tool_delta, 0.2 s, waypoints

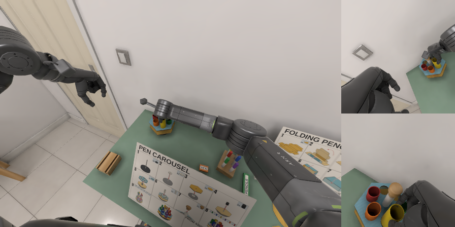R -45 540 478, -21 98 7, 36 1 93, 16, tips 15 25 124, 15 69 125, 7 45 63, -10 43 56, -22 42 51. L -266 287 352, 0 100 0, -35 0 -94, 25, tips 15 -19 124, 15 -75 125, 7 -43 74, -10 -40 66, -21 -39 59. Base. Head 5 46. Camera 689, 0 72 69, 100 0 0

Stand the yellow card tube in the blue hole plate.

R499500506499500500486t501512497i501489497m500500500r500500500l501500500 L499500500500500500501t500500500i500500500m500500499r500500499l501500500 B500500500 E500496
